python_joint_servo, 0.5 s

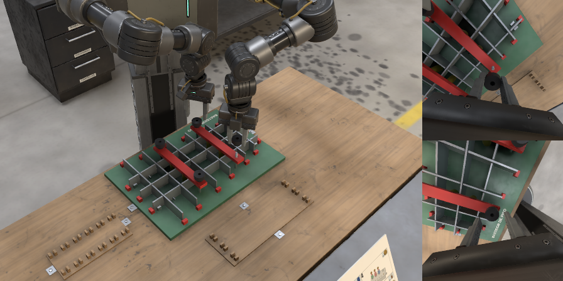R joints 95 -18 -110 114 -68 -4 -107, 292 61 122, 0 0 -100, -52 -85 0, 50. L joints 96 20 -112 111 -70 -2 148, 465 146 137, 0 0 -100, 52 85 0, 32. Torso joints 831. Base. Camera 1477 -223 1124, -71 20 -68, 27 96 1
right.servo_j([1.657, -0.320, -1.924, 1.998, -1.190, -0.078, -1.872])
right.gripper.move(0.050)
left.servo_j([1.678, 0.350, -1.949, 1.933, -1.215, -0.028, 2.582])
left.gripper.move(0.032)
torso.move(0.831)
base.move(0.000, 0.000, 0.000)

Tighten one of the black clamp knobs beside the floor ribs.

right.servo_j([1.655, -0.324, -1.939, 1.990, -1.177, -0.082, -1.991])
left.servo_j([1.642, 0.348, -1.963, 1.915, -1.201, -0.062, 2.564])
left.gripper.move(0.000)
